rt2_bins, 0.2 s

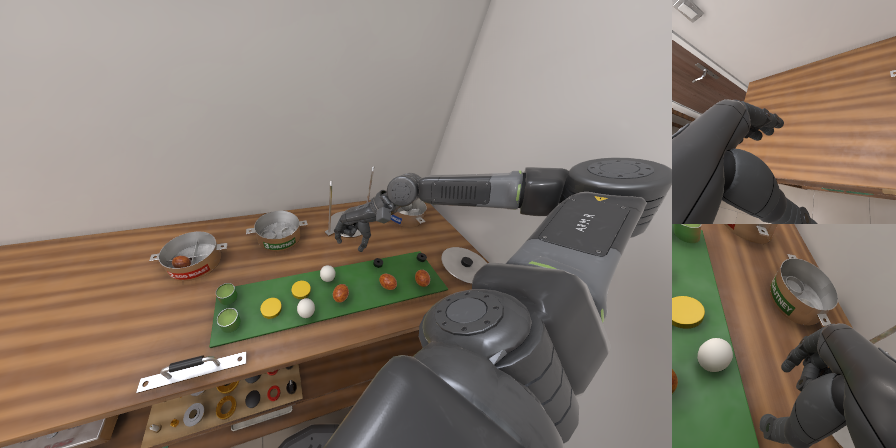R 353 -429 88, -4 12 -99, 95 31 0, 32, tips 15 14 124, 15 80 125, 6 43 74, -10 40 66, -22 39 59. L 454 249 434, 0 0 -100, -100 0 0, 96, tips 15 12 123, 21 -106 124, 4 -106 125, -13 -107 122, -28 -104 102. Base. Head -46 38. Camera 83 -63 544, 51 -57 -65, -72 -70 5

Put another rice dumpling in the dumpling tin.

0 129 169 129 132 129 130 170 128 128 128 128 128 128 128 128 128 128 128 128 128 128 128 128 128 128 128 128 128 0 128 128 128 128 128 128 128 128 128 128 128 128 128 128 128 128 128 128 128 128
